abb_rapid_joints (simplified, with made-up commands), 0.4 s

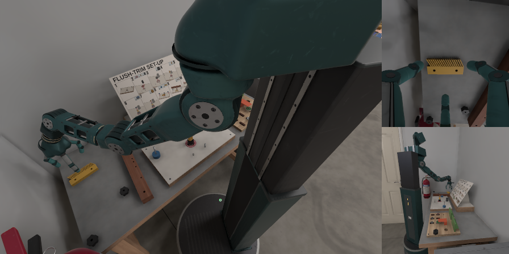R joints 28 47 54 22 -67 145, 624 -245 80, -1 0 -100, -100 -8 1, 99, tips 0 -58 152, 50 29 152, -50 29 153. Torso joints 708. Base. Camera 160 260 709, -9 -68 -72, -98 18 -5
MoveAbsJ [27.9,46.9,53.8,22.1,-67.4,145.1], v10, fine, tool0;
g_MoveTo 99.1;
Set_thumb [0.0,-58.0,152.4];
Set_index [50.0,28.9,152.4];
Set_middle [-50.1,28.9,152.7];
Set_torso [708.0];
Set_base [0.0,0.0,0.0];

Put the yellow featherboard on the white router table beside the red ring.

MoveAbsJ [28.0,46.5,54.4,22.2,-67.4,145.1], v20, fine, tool0;
g_MoveTo 99.6;
Set_thumb [0.0,-58.4,152.4];
Set_index [50.6,28.7,152.4];
Set_middle [-49.9,28.4,152.6];
Set_torso [704.5];
